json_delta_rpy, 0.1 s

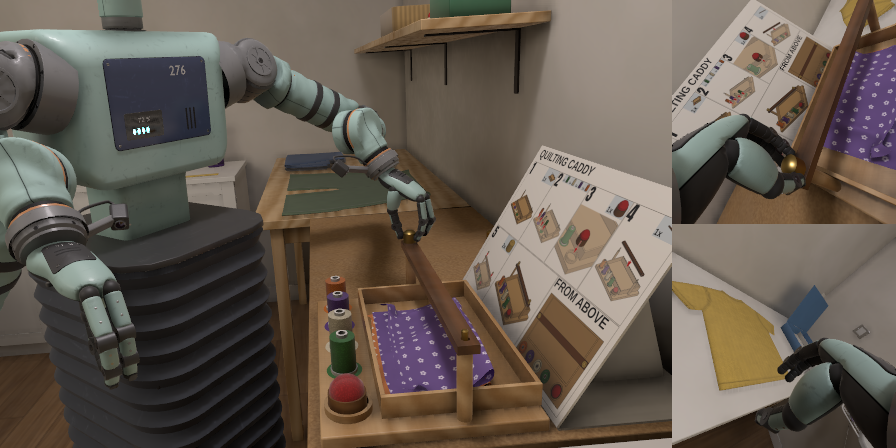R 400 -334 195, 25 -8 -97, 93 -26 26, 45, tips 13 10 105, 18 68 105, 3 68 105. L 390 238 139, 1 -2 -100, -99 -12 0, 18, tips 13 -23 105, 18 -55 106, 4 -52 105. Base. Camera 793 -541 424, -56 78 -29, 82 57 -7

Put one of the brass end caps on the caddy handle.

{"left": {"grip": 0.27, "thumb": {"thumb_x": -0.1, "thumb_y": 1.6, "thumb_z": 0.0}, "index": {"index_x": 0.1, "index_y": -1.1, "index_z": 0.0}, "middle": {"middle_x": 0.0, "middle_y": -1.0, "middle_z": 0.0}}}
